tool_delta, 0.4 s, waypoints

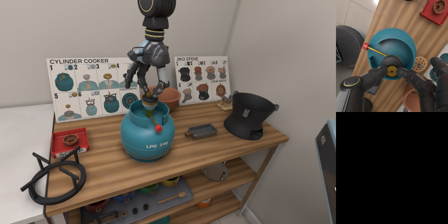R -31 283 597, 0 100 0, -75 0 67, 19, tips 0 -22 175, 30 95 176, 0 20 177, -30 95 176. Camera 552, 6 52 85, 99 -11 0

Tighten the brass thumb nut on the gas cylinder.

R501501499500500578485t500530485i500500499m500454472r500500500
